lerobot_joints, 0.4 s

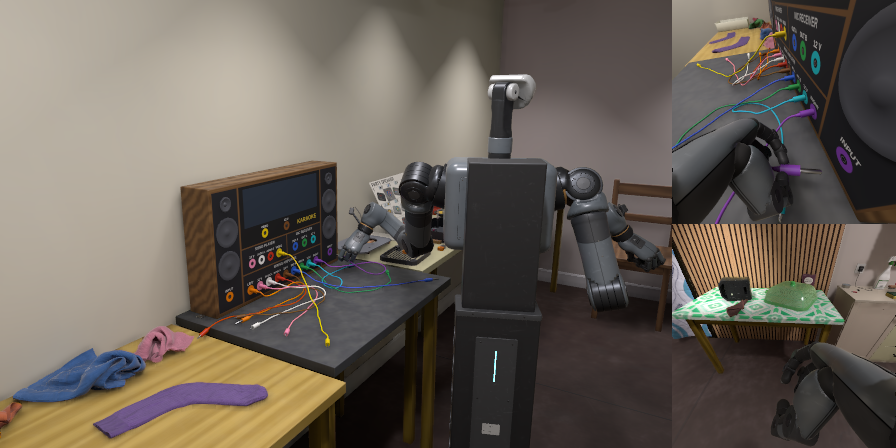R joints -26 14 9 136 -24 -104 125, 309 -497 136, 48 -24 -84, -61 -78 -13, 10, tips 17 28 107, 26 65 109, 6 44 75, -13 40 67. L joints 34 1 38 66 -49 -99 148, 514 521 39, 32 37 -88, 94 -26 23, 0, tips 15 -34 107, 25 -55 109, 6 -45 64, -14 -42 57. Torso joints 703. Base. Camera -1494 157 702, 95 19 -25, 19 -98 -1
{"right_j1.pos": -26.0, "right_j2.pos": 13.6, "right_j3.pos": 9.0, "right_j4.pos": 136.5, "right_j5.pos": -23.6, "right_j6.pos": -103.8, "right_j7.pos": 124.6, "right_grip.pos": 11, "right_thumb_x.pos": 16.9, "right_thumb_y.pos": 27.6, "right_thumb_z.pos": 107.4, "right_index_x.pos": 25.6, "right_index_y.pos": 65.0, "right_index_z.pos": 108.9, "right_middle_x.pos": 5.6, "right_middle_y.pos": 43.7, "right_middle_z.pos": 75.1, "right_ring_x.pos": -13.1, "right_ring_y.pos": 40.3, "right_ring_z.pos": 67.0, "left_j1.pos": 33.7, "left_j2.pos": 0.9, "left_j3.pos": 37.8, "left_j4.pos": 65.5, "left_j5.pos": -49.0, "left_j6.pos": -98.7, "left_j7.pos": 147.5, "left_grip.pos": 0, "left_thumb_x.pos": 15.2, "left_thumb_y.pos": -33.6, "left_thumb_z.pos": 107.4, "left_index_x.pos": 24.7, "left_index_y.pos": -55.3, "left_index_z.pos": 108.6, "left_middle_x.pos": 5.6, "left_middle_y.pos": -45.0, "left_middle_z.pos": 63.6, "left_ring_x.pos": -13.5, "left_ring_y.pos": -42.3, "left_ring_z.pos": 56.8, "t1.pos": 703.0, "forward.pos": 0.0, "left.pos": 0.0, "turn_left.pos": 0.0}

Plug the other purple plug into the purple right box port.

{"right_j1.pos": -25.9, "right_j2.pos": 13.6, "right_j3.pos": 8.9, "right_j4.pos": 136.4, "right_j5.pos": -23.6, "right_j6.pos": -103.8, "right_j7.pos": 124.6, "right_grip.pos": 11, "right_thumb_x.pos": 17.6, "right_thumb_y.pos": 27.3, "right_thumb_z.pos": 107.6, "right_index_x.pos": 25.9, "right_index_y.pos": 65.2, "right_index_z.pos": 108.9, "right_middle_x.pos": 5.6, "right_middle_y.pos": 44.3, "right_middle_z.pos": 75.3, "right_ring_x.pos": -13.1, "right_ring_y.pos": 40.0, "right_ring_z.pos": 67.7, "left_j1.pos": 38.3, "left_j2.pos": -0.2, "left_j3.pos": 42.7, "left_j4.pos": 68.6, "left_j5.pos": -47.3, "left_j6.pos": -102.8, "left_j7.pos": 157.7, "left_grip.pos": 0, "left_thumb_x.pos": 18.5, "left_thumb_y.pos": -45.2, "left_thumb_z.pos": 102.2, "left_index_x.pos": 23.8, "left_index_y.pos": -45.2, "left_index_z.pos": 102.3, "left_middle_x.pos": 5.6, "left_middle_y.pos": -45.0, "left_middle_z.pos": 63.5, "left_ring_x.pos": -13.3, "left_ring_y.pos": -42.1, "left_ring_z.pos": 57.5, "t1.pos": 703.0, "forward.pos": -0.1, "left.pos": 0.0, "turn_left.pos": 0.0}
